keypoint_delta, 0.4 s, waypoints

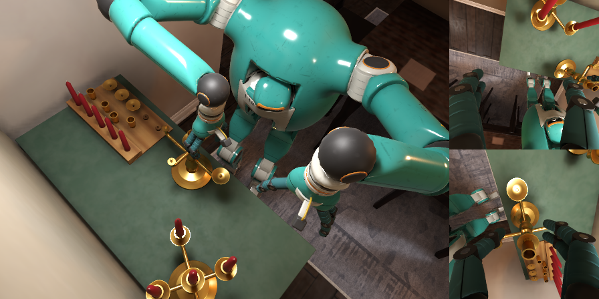R 20 736 407, -2 100 -2, -78 -2 -62, 62, tips 0 -40 146, 12 39 147, -12 39 147. L 195 572 182, 0 100 0, -85 0 52, 126, tips 0 75 145, 12 -74 147, -12 -74 147. Base. Camera 1014, 9 88 47, 100 -10 0

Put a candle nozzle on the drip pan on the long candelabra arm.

R395487601496499516507501491t500500500i500501500m500500500 L500500500500500500500499500 B500500500
